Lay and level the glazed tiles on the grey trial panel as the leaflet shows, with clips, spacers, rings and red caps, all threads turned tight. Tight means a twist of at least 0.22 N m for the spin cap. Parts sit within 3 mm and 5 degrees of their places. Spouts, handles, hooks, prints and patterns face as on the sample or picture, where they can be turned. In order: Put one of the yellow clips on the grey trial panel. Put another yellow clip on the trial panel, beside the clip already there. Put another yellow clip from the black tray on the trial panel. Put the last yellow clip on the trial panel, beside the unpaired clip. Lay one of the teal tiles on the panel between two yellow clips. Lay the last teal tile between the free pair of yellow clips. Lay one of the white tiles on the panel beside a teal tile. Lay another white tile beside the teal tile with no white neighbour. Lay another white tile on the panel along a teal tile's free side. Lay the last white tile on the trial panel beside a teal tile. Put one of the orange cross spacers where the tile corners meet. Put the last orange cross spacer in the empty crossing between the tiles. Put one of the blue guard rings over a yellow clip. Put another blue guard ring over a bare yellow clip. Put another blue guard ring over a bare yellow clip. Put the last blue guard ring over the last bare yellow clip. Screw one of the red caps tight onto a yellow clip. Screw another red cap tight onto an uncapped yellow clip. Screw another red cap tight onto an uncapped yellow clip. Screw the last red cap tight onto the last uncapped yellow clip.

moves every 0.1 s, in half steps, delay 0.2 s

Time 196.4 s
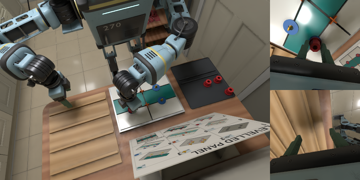C560 R415651333500600500470500595082e347598369 L487665322500600500569500428035e543605375

L500500500500388500500
L500500500500388500500e500500500
L500500500500388500500
L500500500500396500500
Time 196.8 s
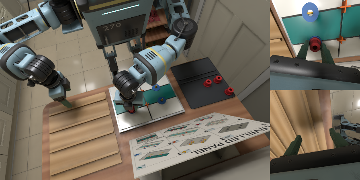C560 R415651333500600500470500595082e347598369 L487665322500600500599500512035e543605375

L500500500502410501500
L500500500502436501500e501498502
L500500500500470500500
L500500500
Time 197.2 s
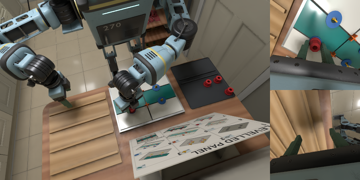C560 R415651333500600500470500595082e347598369 L488665322500600501567499574035e543606375

hold
hold
hold
L500500500500500500465
hold
